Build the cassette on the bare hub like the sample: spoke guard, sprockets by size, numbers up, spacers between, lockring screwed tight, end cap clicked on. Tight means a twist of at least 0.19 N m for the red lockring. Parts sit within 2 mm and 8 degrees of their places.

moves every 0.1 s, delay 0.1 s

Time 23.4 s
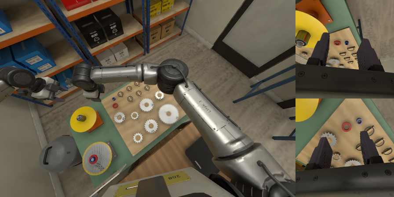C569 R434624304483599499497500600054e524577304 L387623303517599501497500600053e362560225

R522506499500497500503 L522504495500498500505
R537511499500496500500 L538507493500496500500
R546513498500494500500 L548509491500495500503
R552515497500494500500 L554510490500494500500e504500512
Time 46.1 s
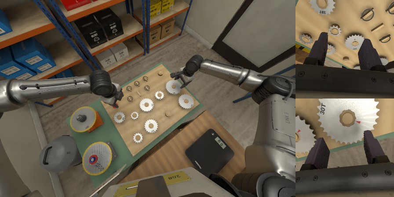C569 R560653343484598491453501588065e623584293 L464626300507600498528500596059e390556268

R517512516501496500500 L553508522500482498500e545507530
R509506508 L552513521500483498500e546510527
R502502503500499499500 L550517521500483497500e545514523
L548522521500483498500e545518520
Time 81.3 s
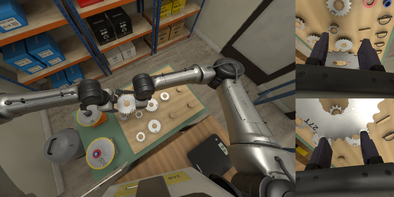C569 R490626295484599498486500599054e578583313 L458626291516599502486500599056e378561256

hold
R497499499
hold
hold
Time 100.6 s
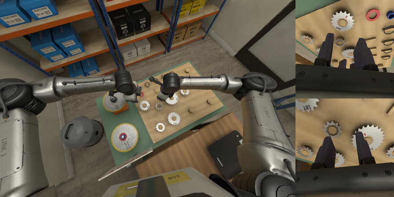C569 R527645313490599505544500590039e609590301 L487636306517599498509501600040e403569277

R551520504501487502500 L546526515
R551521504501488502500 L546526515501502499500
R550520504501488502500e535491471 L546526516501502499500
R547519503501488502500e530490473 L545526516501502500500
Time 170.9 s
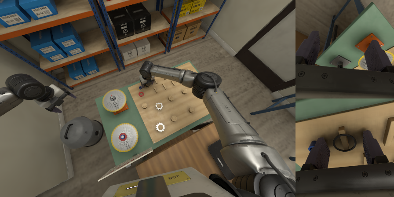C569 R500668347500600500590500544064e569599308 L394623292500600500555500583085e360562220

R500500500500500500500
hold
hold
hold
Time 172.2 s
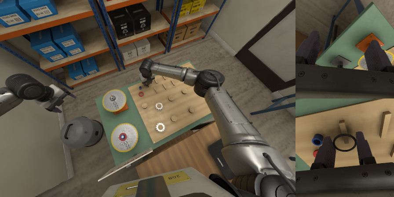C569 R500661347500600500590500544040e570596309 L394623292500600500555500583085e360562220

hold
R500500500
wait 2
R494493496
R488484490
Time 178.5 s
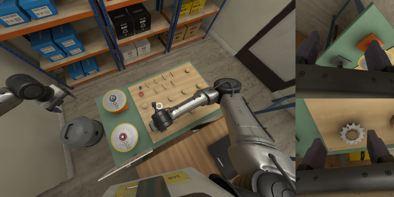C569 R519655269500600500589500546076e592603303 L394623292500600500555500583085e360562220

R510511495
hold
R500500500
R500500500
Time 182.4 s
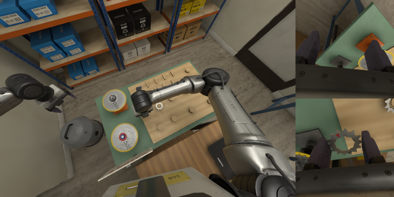C569 R493640287501600500592500539058e574595310 L394623292500600500555500583085e360561220

R457474530501504500500
R456475529501504500500
R454478527500504501500
R451482524500505501500
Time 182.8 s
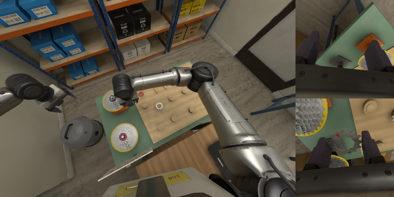C569 R475629299501600500594499533058e558588312 L394623292500600500555500583085e360561220

R448494517501506500500e452488493
R448504510501506500500
R459513504501505501500
R472518502501504501500
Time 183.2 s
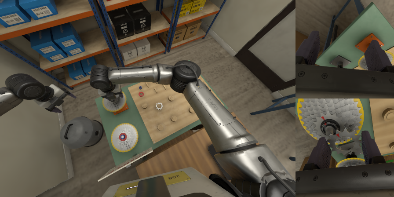C569 R455627305501600499597499526058e538583309 L394622292500600500555500583085e360561220

R487520501
R496519500
R500512500
hold
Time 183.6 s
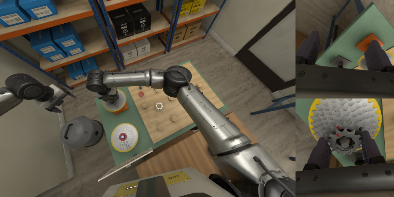C569 R449634305500600500597500523058e531587305 L394622292500600500555500583085e360561220

hold
hold
R500502500
R500503500
R500504500
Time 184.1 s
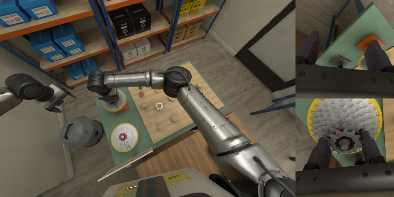C569 R449635306500600500597500523058e531588305 L394622292500600500555500583085e360561220

R500504500
hold
hold
R500500500
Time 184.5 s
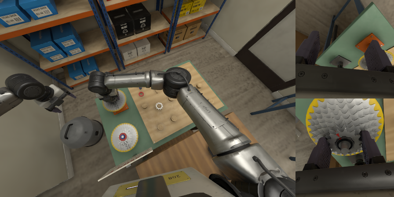C569 R449637305500600500597500524058e531588305 L394622292500600500555500583085e360561220

hold
R500500500500500500511
hold
hold
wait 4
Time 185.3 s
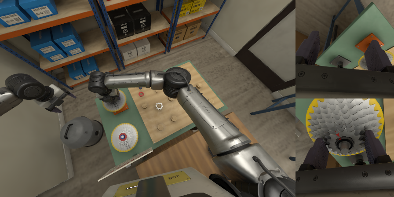C569 R449637305500600500597500523069e531588305 L394622292500600500555500583085e360561220

hold
R500491500 L510500501500497500500
R502481500 L522500502500493500496
R511473502 L537499503500489500500
R523472505 L547499504500485500493
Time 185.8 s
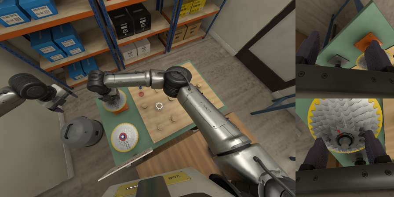C569 R450633305500600500597500524069e531587305 L398622293500600500552500586085e361561222

R535474507 L555499504500483500500e513496535
R544478508 L557500504500483499500e517495539
R549480509 L557499504500483499497e519496540
R550480509 L556500503500482500494e521498540
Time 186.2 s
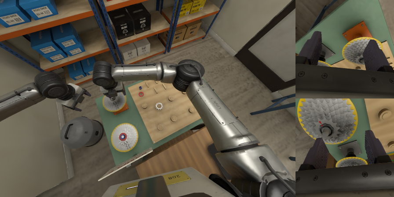C569 R462623308500600501597500524069e544583310 L419623295500600500531500595078e366561235

R550479509 L557499503500482500500e524498541
R550481509 L556501504500482499500e529500542
R549480509 L557502504500482499500e532501542
R550481509 L556507504500482500497e536504542
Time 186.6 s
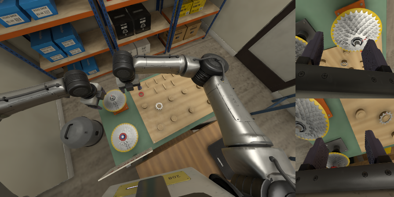C569 R482614312500600501597500524069e564579314 L442622296500600500506500600072e375560252

R550480509 L555512503500483500500e539509540
R549480509e548487494 L554516503500483500500e541511536
R549480509e546483492 L552522503500483499500e541514535
R549480509e548475489 L550525504500484499500e542518530
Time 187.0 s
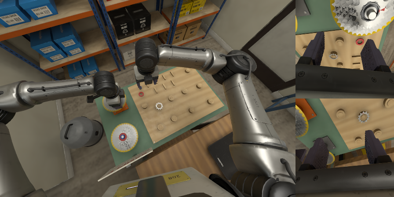C569 R503606316500600500597500524069e583574313 L465627298499600500482500598069e391563269

R548481508e544476487 L549528503500484499500
R544481508 L549527503500485500500
R536485506 L549528503500485500500
R525489505 L549527504500485500500
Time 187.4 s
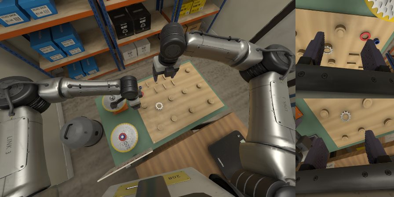C569 R522597319500600500597500524069e602565308 L485636300500600500460500592069e408570281

R513495502 L548528503500484500500e549522514
L548528503500484500500
L547527503501485499500
R500501500 L545526503501486499500
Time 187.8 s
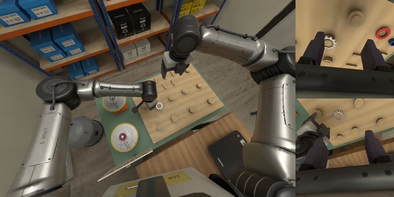C569 R529595321500600500597500524069e608564305 L505649301499600499440500580069e428580287

L536520502500489500500
L526514502500492500500
L513507502
L504503501
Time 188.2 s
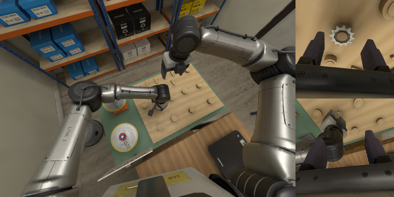C569 R529595321500600500597500523069e608564305 L521657302499600499428500569069e444589288

hold
hold
L499507500
L499514500
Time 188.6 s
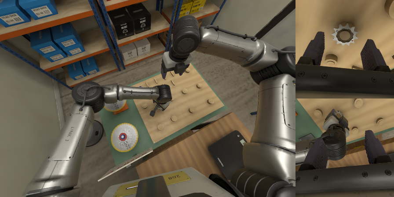C569 R529595321500600500597500523069e608564305 L522658303500600500427500569069e445589288

L499518500e503507498
L500516500
hold
L500503500
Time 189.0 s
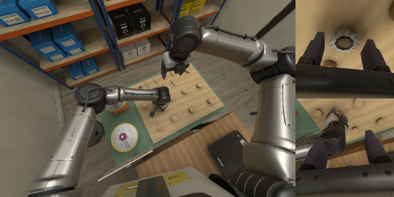C569 R529595321500600500597500523069e608564305 L522664303500600500427500569069e446592287

L500500500
L500500500500499500473
hold
hold
hold
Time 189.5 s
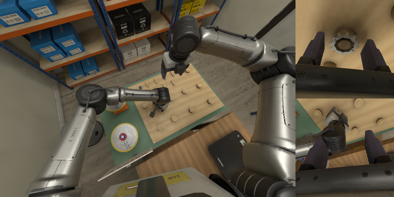C569 R529595321500600500597500523069e608564305 L522665303500600500427500568069e446593287

hold
hold
hold
hold
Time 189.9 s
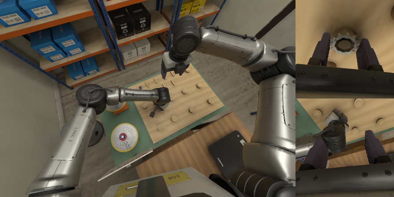C569 R529595321500600500597500523069e608564305 L522665303500600500427500568051e446593287

L500496500
L500489500
L500484500
L500482500
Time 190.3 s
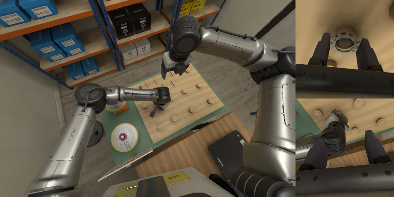C569 R529595321500600500597500523069e608564305 L522662303500600500427500568050e446592287

L500485500
hold
hold
hold
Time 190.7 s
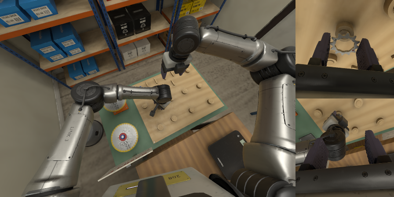C569 R529595321500600500597500523069e608564305 L522658303500600500427500568050e445589288

L492493501
L482485501500499500500
L470475502500498500500
L462469502500497500500e461476499
L457465503500497500500
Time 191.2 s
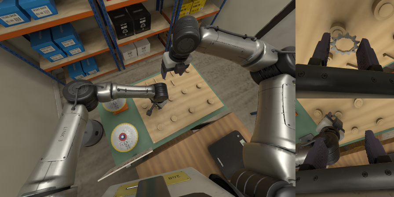C569 R529595321500600500597500523069e608564305 L515652303500600500426500567050e438585288

L455464503500497500500
L454465502500497500500
L452467502499497500500
L449473503499497501500
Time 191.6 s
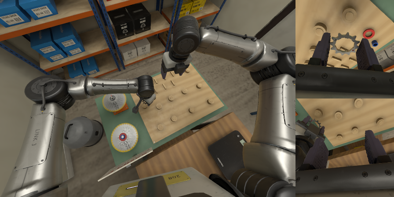C569 R529595321500600500597500523069e608564305 L497638304501600501423500564050e419575285

L446479503500496501500e453482478
L444487503500496500500e455485475
L443493503500496500500
L443499503499496500500
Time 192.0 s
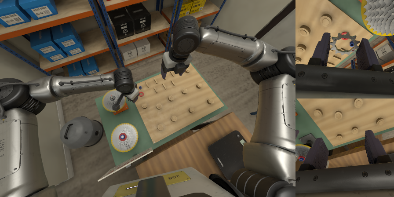C569 R529595321500600500597500524069e608564305 L476628305500600501420500560050e400568276

L445501503500496501500
L454505502500497501500
L467509501500498500500
L483514501
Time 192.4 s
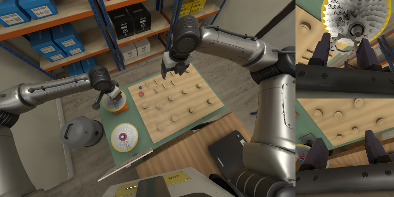C569 R529595321500600500597500523069e608564305 L454628305500600500417500556050e385567264

L494516501500499500500
L500511500
L501504500
hold
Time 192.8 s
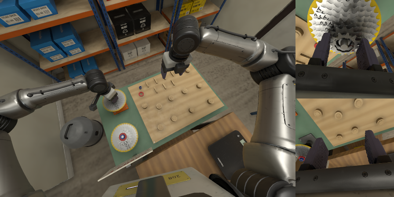C569 R529595321500600500597500523069e608564305 L449634305500600500416500555050e383570261

hold
L500501500
L500503500
L500504500
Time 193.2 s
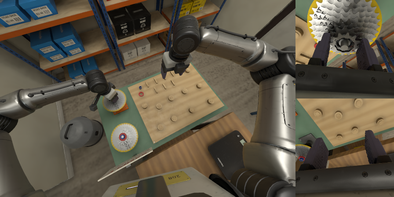C569 R529595321500600500597500523069e608564305 L449634305500600500416500555050e383570261

L500504500
hold
hold
hold
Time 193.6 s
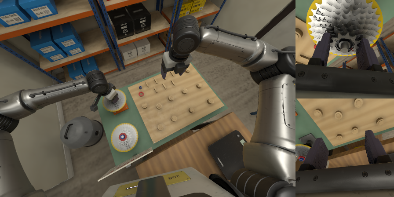C569 R529595321500600500597500523069e608564305 L449636305500600500416500555050e383571261

L500500500500500500511
hold
hold
hold
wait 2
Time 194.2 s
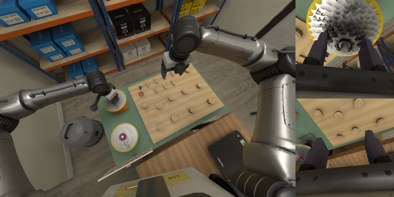C569 R529595321500600500597500523069e608564305 L449636305500600500416500555061e383571261

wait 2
L500490500e501492501
L502480502500499500500e501485502
L508478510501494500500e507486508
L515485518500487500500e515495515
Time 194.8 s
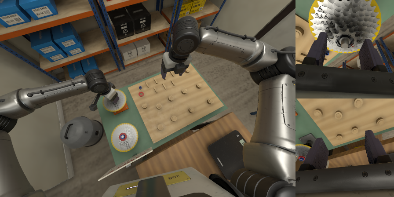C569 R529596321500600500597500523069e608565305 L449632306500600500416500554061e383569261

L520491523500483500500e520498519
L522496526500482500500
L522499527500481500500
L522499526500481500500
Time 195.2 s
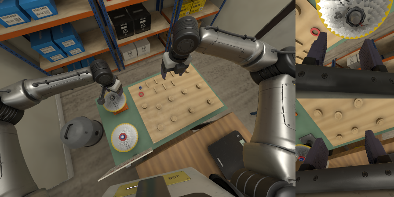C569 R529595321500600500597500523069e608564305 L456628314500600500406500535061e390567268

L522500525500481500500
L522503524500481500500
L523506522500481500500
L524511520501481500500
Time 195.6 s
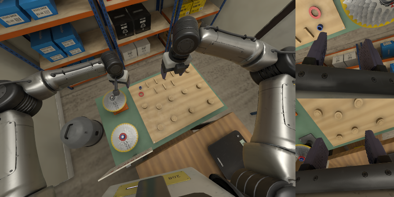C569 R529595321500600500597500523069e608564305 L465628325500600500400500509061e401569276

L525518516501481500500
L526526510500482500500e526513511
L526536501500483500500
L526544495501484500500
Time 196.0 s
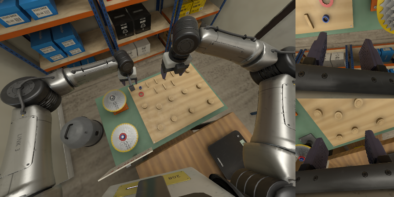C569 R529595321500600500597500523069e608564305 L475635332500600500402500482061e412573282

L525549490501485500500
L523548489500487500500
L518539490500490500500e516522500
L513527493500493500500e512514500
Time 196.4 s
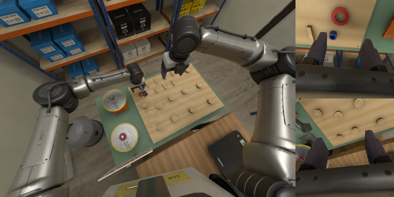C569 R529595321500600500597500523069e608564305 L486653329500600500408500461061e422585284

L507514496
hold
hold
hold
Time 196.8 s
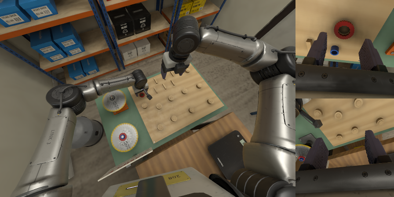C569 R529595321500600500597500523069e608564305 L489661327499600500411499455061e425589284

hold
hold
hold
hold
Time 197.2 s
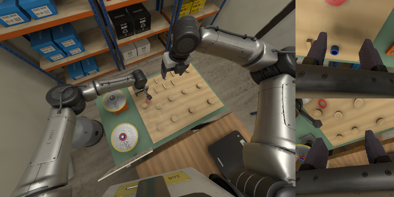C569 R529595321500600500597500523069e608564305 L489661327500600500410500455061e425589284

L500500500500499500500
L502500498500503500500
L506500495500511499500
L509500492500516499500
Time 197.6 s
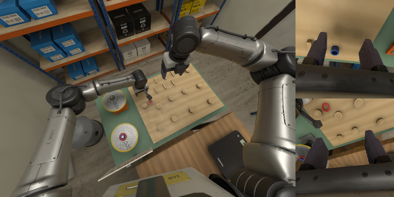C569 R529595321500600500597500523069e608564305 L490661326500600500409500458061e425589284

L510500491500518500500
L511500490501519500500
L511500491501519500500
L510500491500518500500
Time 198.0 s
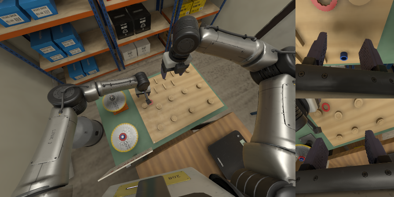C569 R529595321500600500597500523069e608564305 L494661323500600501401500483061e426589284

L510500491499518500500e507496503
L510500490500518500500
L510499491500518500500
L510500491500518500500
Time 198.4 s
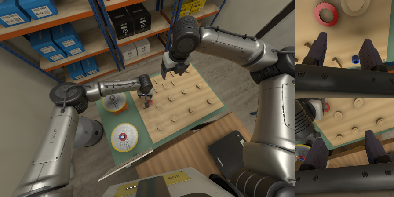C569 R529595321500600500597500523069e608564305 L498661319500600501400500509061e428588285

L510500491500518500500
L510500490500518500500
L510500490500518500500
L510500491500519500500
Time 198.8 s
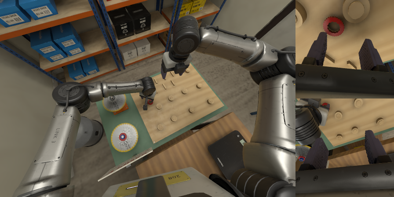C569 R529595321500600500597500523069e608564305 L502661315500600500406500534061e430587286

L511500491500518500500e509496503
L508499493500514500500
L504499496500507500500
hold
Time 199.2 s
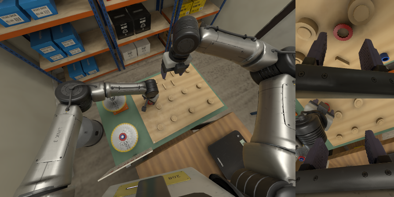C569 R529595321500600500597500523069e608564305 L506661312500600500416500554061e433586287

hold
hold
L501506499
L501511498
L501514498
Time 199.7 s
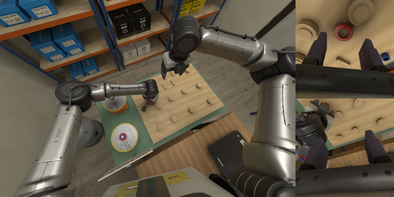C569 R529595321500600500597500523069e608564305 L506661312500600500416500554061e434587287

L500514499
L500513500
L500511499500500501500
L500506499
